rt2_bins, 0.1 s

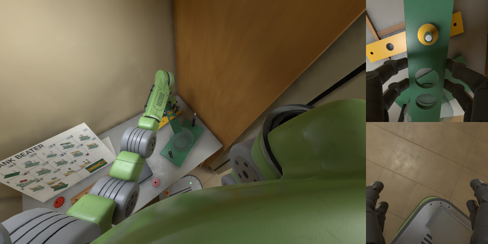R -170 -260 566, -40 -25 -88, -64 76 8, 126, tips 18 -74 147, 18 74 147, -18 74 147, -18 -74 147. L 549 -97 1015, 0 0 -100, 4 -100 0, 49, tips 19 32 146, 18 -33 146, -18 -33 146, -18 32 146. Base. Head -20 60. Camera 95 -24 1660, 47 -17 -87, -34 -94 0

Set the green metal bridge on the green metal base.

0 128 128 128 128 128 128 0 128 128 128 128 128 128 128 128 128 128 128 128 124 122 132 128 129 106 185 128 128 128 128 128 128 128 128 128 128 128 128 128 128 128 128 128
